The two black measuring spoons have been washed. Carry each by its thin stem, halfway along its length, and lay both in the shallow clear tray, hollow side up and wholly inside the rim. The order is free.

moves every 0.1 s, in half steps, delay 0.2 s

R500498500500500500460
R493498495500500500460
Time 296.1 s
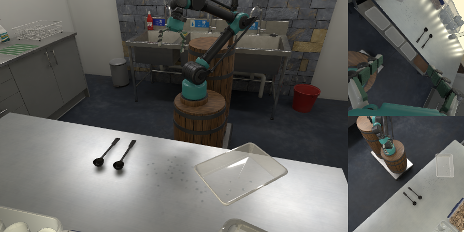C534 R495602567481581444409465480116

R479498487498502500460
R461496473496504500460
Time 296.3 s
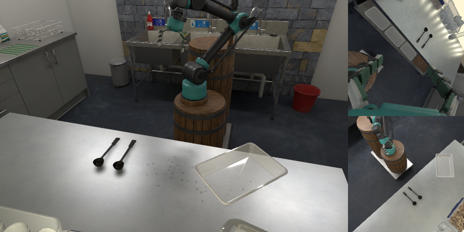C534 R495602567481581444409465480116

R446496461494504497460
R431500451492506497460
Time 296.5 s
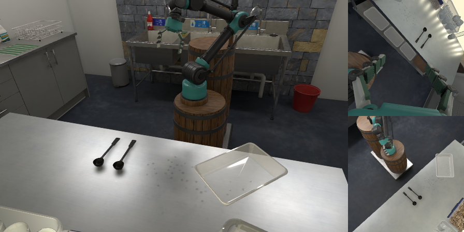C534 R492602565481580444408465481101

R422502446492508497460
R419506440492510497471
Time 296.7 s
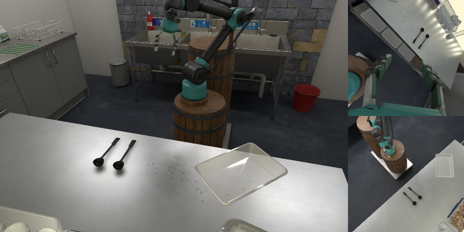C534 R485602560481579442408466483073

R419510438490510497500
R421516438491510495500
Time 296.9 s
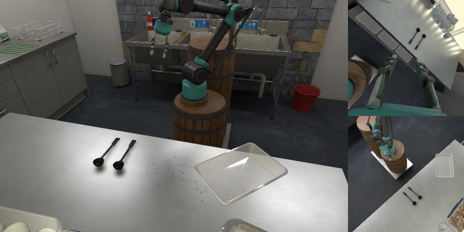C534 R476602554480578441407467487043

R423520438491510495500
R425524436491510495500
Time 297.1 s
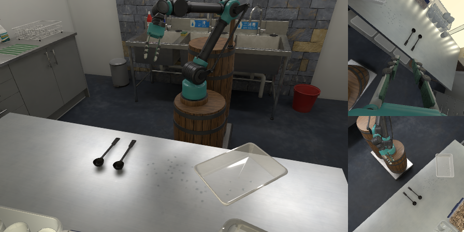C534 R468604547479576439406468492036

R427528435489510495500
R430534433489508495500
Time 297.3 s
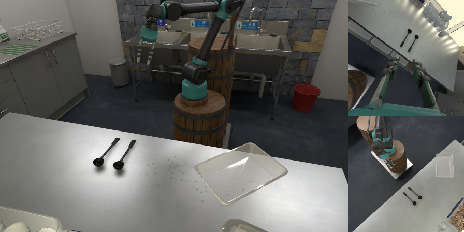C534 R461606541479575437405469495036

R434538433491508495500
R440542434491510493500
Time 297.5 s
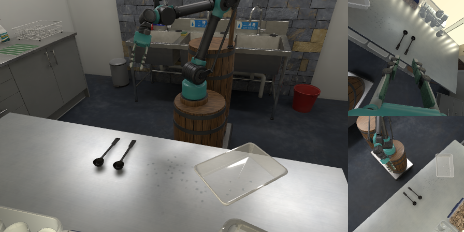C534 R451611532478573435404472501036

R441546434489510493500
R445552435489508493500
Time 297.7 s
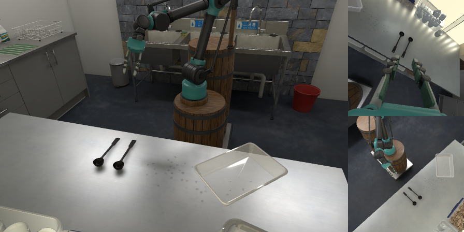C534 R443615524478571433403475505036

R450556433489508491500
R456560434491508491500
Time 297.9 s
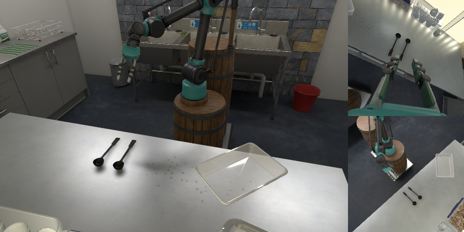C534 R437621517478569431403478509036

R460562435491508493500
R463566437491508493500
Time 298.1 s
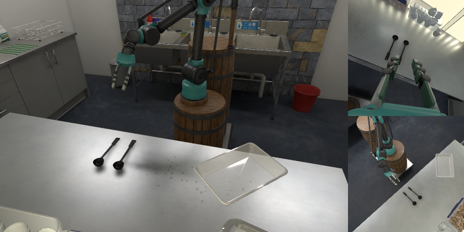C534 R431628510479567429402482513036

R469570438491506491500
R473574440491506491500
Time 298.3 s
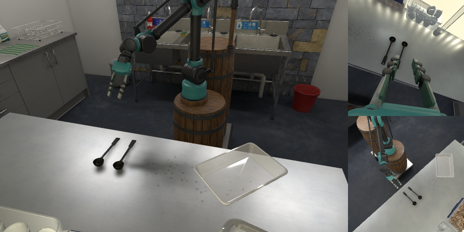C534 R427635502478565427402486516036

R476576445491506493500
R480580447491504493500
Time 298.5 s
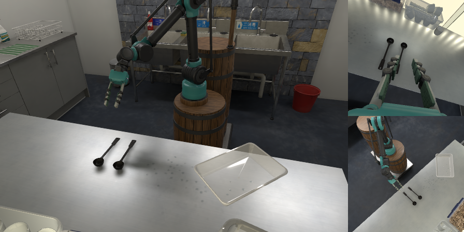C534 R423644495479563425402490519036

R484582450491504493500
R487580456493504493500
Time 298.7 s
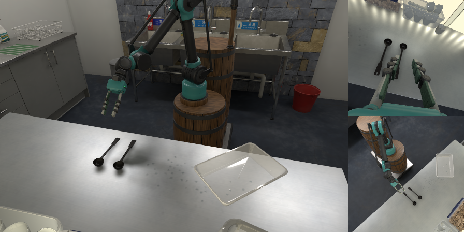C534 R421651491479561424403492521036

R492574465495504495500
R495560473495502495500
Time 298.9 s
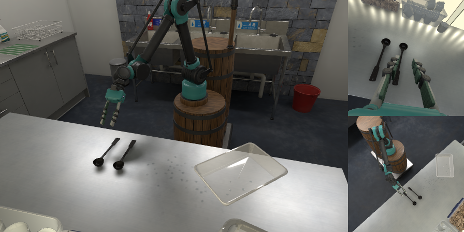C534 R418662483479558421403497523036

R498542482
R501524492500500500500
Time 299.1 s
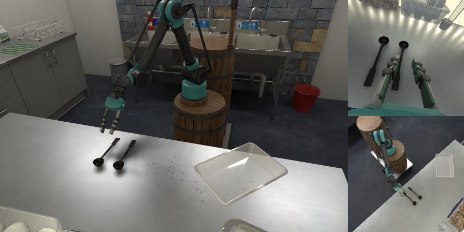C534 R417671480479556420403499525036

R502508498
R502500500500500500500
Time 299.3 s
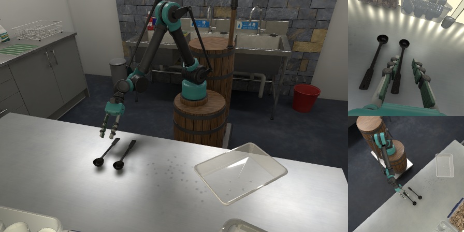C534 R417675478480556419403500524036

hold
hold
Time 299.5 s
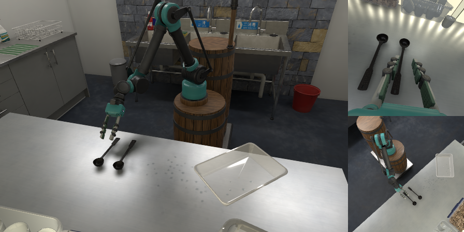C534 R417676478480556419403500525036

hold
hold
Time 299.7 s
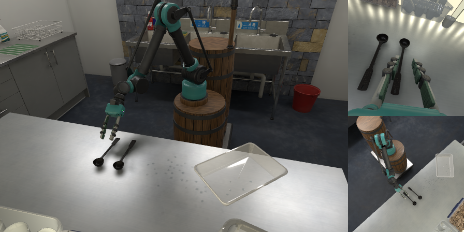C534 R417676478480556419403500525036

R502494500
R504492502
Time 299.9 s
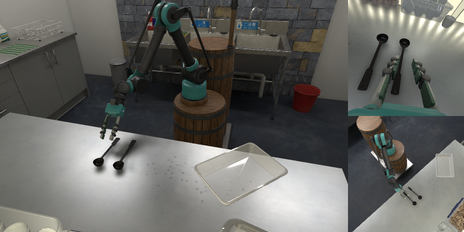C534 R417676478480556419403500525036

hold
hold
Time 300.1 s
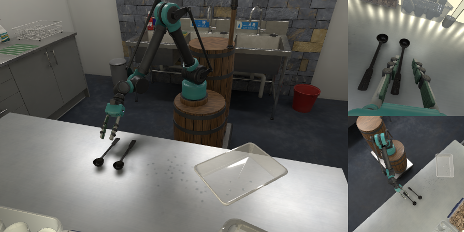C534 R417676478480556419403500525036

hold
R505502491
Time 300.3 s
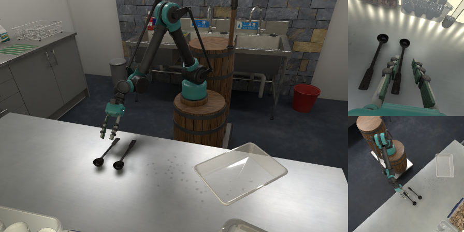C534 R417675478480556419403500525036

R511510479
R510520469
